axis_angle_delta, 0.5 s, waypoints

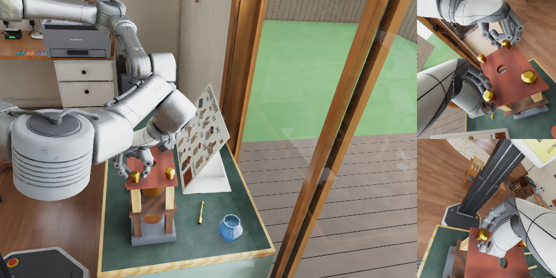R 510 -178 286, 1 1 -100, -93 37 0, 30, tips 15 27 134, 26 74 135, 7 74 135, -11 43 71. L 608 -35 286, 0 1 -100, -15 99 1, 31, tips 15 -27 134, 26 -74 135, 7 -74 135, -11 -44 71. Base. Camera 518 -844 866, 23 79 -57, 97 -21 9

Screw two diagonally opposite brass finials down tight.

right position: 0.1 -0.1 -0.1; rotation: -0.10 0.02 1.00 3.3; gripper: 3.0; thumb: 0.0 0.1 0.0; index: 0.0 0.0 0.0; middle: 0.0 0.0 0.0; ring: 0.0 0.0 0.0
left position: -0.1 -0.2 -0.1; rotation: -0.21 -0.10 0.97 3.2; gripper: 3.1; thumb: 0.0 0.1 0.0; index: 0.0 -0.1 0.0; middle: -0.1 0.0 0.0; ring: 0.0 0.0 0.0
base: 0.0 0.0 0.0
